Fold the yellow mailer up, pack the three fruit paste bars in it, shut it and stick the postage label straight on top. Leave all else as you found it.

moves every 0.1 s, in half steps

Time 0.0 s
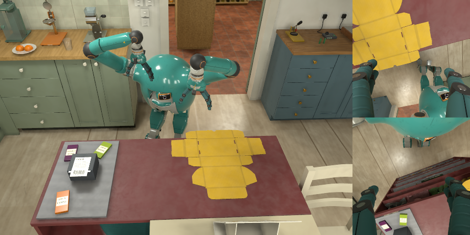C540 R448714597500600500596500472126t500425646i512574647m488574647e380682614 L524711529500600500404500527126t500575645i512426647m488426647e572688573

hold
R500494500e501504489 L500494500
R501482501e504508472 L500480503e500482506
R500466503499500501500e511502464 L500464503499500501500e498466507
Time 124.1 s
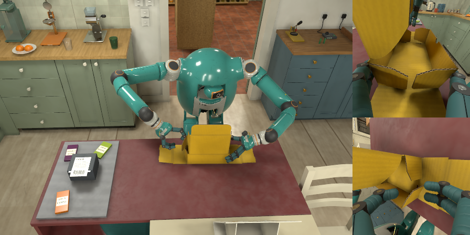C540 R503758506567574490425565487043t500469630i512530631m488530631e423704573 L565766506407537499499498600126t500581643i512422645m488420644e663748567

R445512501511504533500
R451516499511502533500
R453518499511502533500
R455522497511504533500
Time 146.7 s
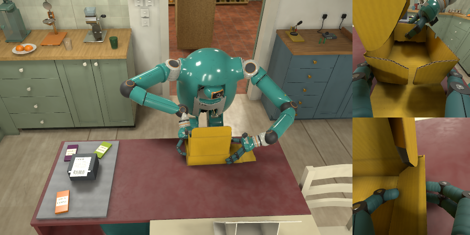C540 R520770497521569431402513483043t500470629i512530630m488531630e438706553 L565768505407537499498498600126t500578645i512422645m488420644e663749567

R503508495492512512500
Rm500497501
Rt500500499
hold
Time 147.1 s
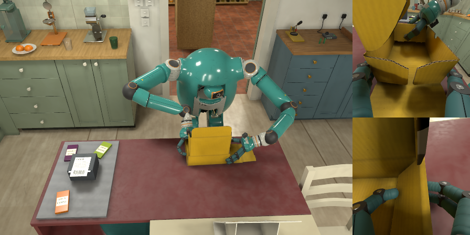C540 R520771497514567427401508488044t500469630i512530630m488531631e441708550 L565768505407537499497498600126t500578645i512422645m488420644e663749567

Rt500503499i500497500m500496500
R497506497500500503500t500511497i500492498m500491497
R495508497t500518493i500487495m500486494
R490510495498500504500t500518492i500485494m500484493
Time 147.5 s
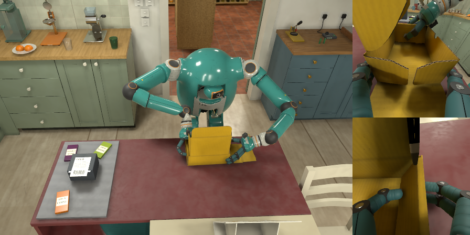C540 R519771496513567427401506488028t500480626i512525628m488525629e441708550 L566768505407537498497498600126t500578645i512422645m488420644e663749567

R492510497497500503500t500512495m500487495
R495508497497502503500t500508498i500488497m500488496
R492510497498502504500t500507499m500488497
Rt500508499i500488497m500488497
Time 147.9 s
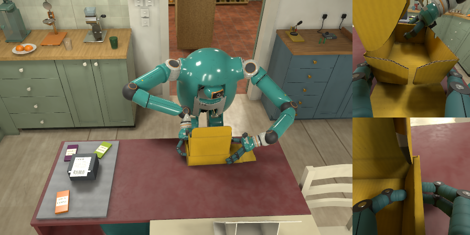C540 R518771495511565425401504489020t500483625i512521628m488521628e441709550 L566768505407537498497498600126t500578645i512422645m488420644e663749567

Rt500509498i500487495m500487495
Rt500511498i500486495m500486495
Rt500511497
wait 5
R492510494500498500500t500511497i500486493m500486493
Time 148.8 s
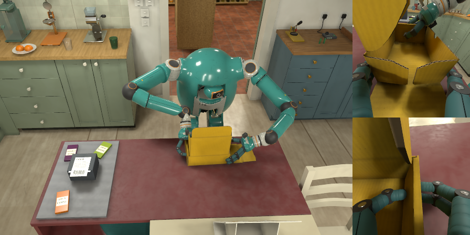C540 R518771496512565425401505489019t500483626i512520629m488520629e441709550 L566768505407537498497498600126t500578645i512422645m488420644e663749567

R489508494500496497500
R490508495
hold
Lt500496502
Lt500495502
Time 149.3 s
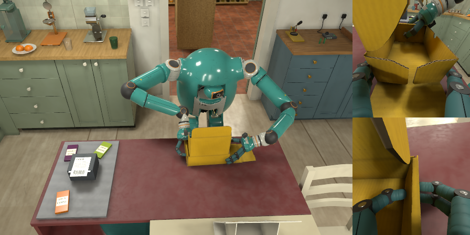C540 R517771495515565425401507486018t500483627i512519629m488519629e439708552 L565768505407537499498498600126t500578645i512422645m488420644e663749567

hold
hold
R495510497502494496500
R495512497502488490500
R495512497502490493500
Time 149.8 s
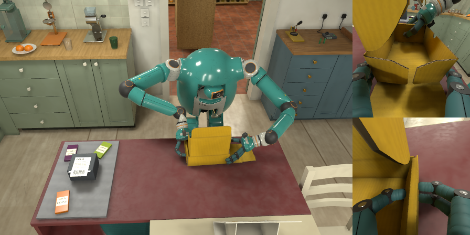C540 R517771495522564426403512481018t500483628i512518629m488518629e436708555 L565768505407537499498498600126t500577645i512421645m488420644e663749567

R496512498
hold
hold
Rt500514495i500485493m500486494
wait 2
R497514497500492494500
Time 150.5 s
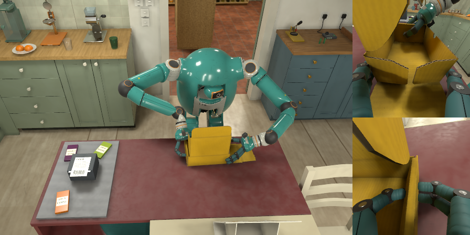C540 R517771495523564427403513480018t500483629i512518629m488518629e435708556 L565768505407537499498498600126t500577645i512421645m488420644e663749567

R497516497502484487500
R497516497503488492500
Rt500515492i500486492
R500516497501498501500
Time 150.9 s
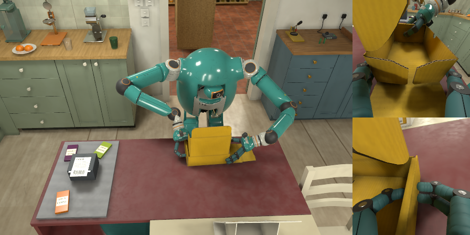C540 R517771495533562429406519473017t500482630i512517629m488517629e432708560 L565768505407537499498498600126t500577645i512421645m488420644e663749567

hold
hold
R500510497501504504500
R500506500502506506500
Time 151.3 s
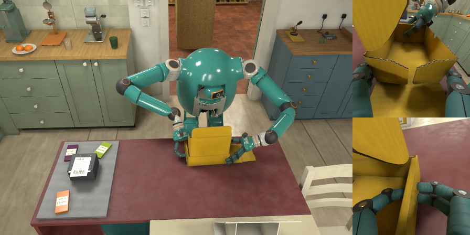C540 R517771495533562429406518473017t500482630i512517629m488517629e432708559 L565768505407537499498498600126t500577645i512421645m488420644e663749567

R500502500501506507500
R500498500500506508500
R500496500499510511500
R499498499499512511500
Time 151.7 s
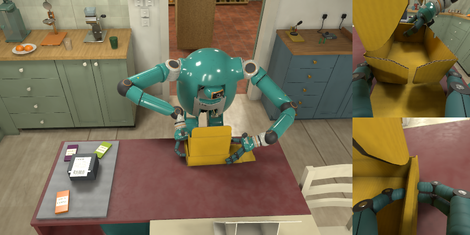C540 R516770495524564427403513479017t500483630i512517629m488517630e434707557 L565768505407537499498498600126t500577645i512421645m488420644e663749567

R499500499500508508500
Rt500516491i500485491m500485492
hold
hold
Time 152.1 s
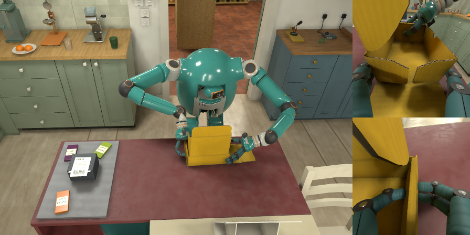C540 R516770495520565427402510482017t500483629i512517629m488517630e436708555 L565768505407537499498498600126t500577645i512421645m488420644e663749567

hold
hold
hold
hold
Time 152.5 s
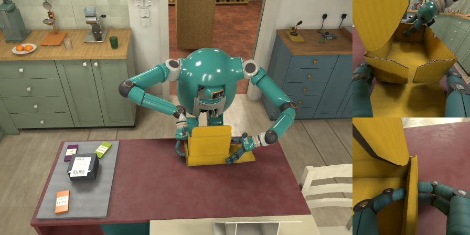C540 R516770495520565427402510482016t500484629i512517629m488517630e436708555 L565768505407537499498498600126t500577645i512421645m488420644e663749567

hold
R500502500
hold
hold
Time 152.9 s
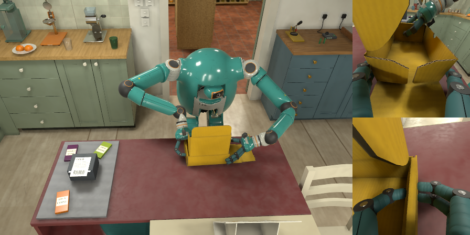C540 R516770495520565427402510482015t500484629i512517629m488517630e436708555 L565768505407537499498498600126t500577645i512422645m488420644e663749567

hold
R500510500513498499500
R501516501526496499500e506478498
R501518501526496499500e507478496
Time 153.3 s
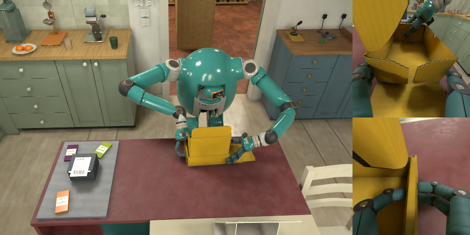C540 R516771495521571432402512482015t500484629i512517628m488516630e436705555 L565768505407537499498498600126t500577645i512422645m488420644e663749567

R501522504520498501500
R501526504517500501500
R502530506517500501500t500516490i500488496m500487493
R500526506
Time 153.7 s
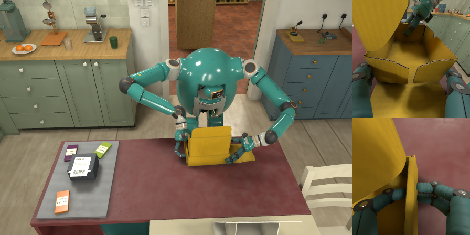C540 R516772495522577441403515483015t500484629i512516627m488516630e437702555 L565768505407537499498497600126t500577645i512422645m488420644e662749567

hold
hold
hold
hold
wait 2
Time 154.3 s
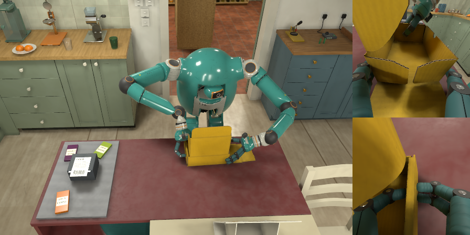C540 R516772495522578441402515483015t500484628i512516627m488516630e437702555 L565768505407537499498497600126t500577645i512422645m488420644e663749567

R505524506504502507500t500508496i500493499m500493497
R510522505502506511500t500499500i500499500m500499500
R512524505t500498500i500501500m500501500
R512524505501502504500t500497500i500502499m500502500
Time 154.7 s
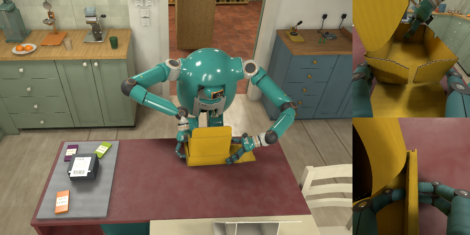C540 R517774495516580441401510487018t500483628i512518628m488519630e440703552 L566768505407537499498497600126t500577645i512422645m488420644e663749567

R511516503498502504500t500496501i500503500m500503500
R510514502498502504500t500493501i500505501m500504500
R507514502500502503500t500493501i500506502m500504500
R504512502t500493501i500506503m500503500
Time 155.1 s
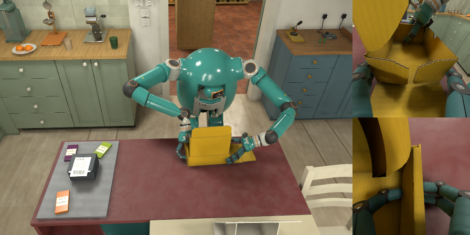C540 R518776496513579441401507488032t500475629i512525629m488524630e442705550 L566768505407537499498498600126t500577645i512422645m488420644e663749567

Ri500505502
R501510501t500497500i500501501
R501510501t500499500i500497500
Rt500502500i500499500
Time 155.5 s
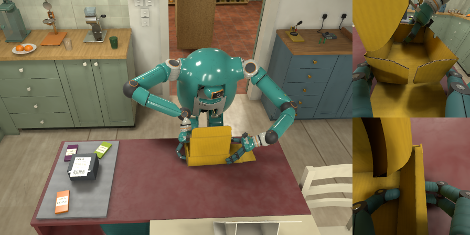C540 R518776496513580441401507488037t500472630i512526630m488525630e443705549 L566768505407537499498498600126t500577645i512422645m488420644e663749567

Rt500507498i500498499m500497499
Rt500512496i500495498m500493498
R499508501t500516493i500490496m500488496
R496506501500502503500t500516492i500487494m500485494
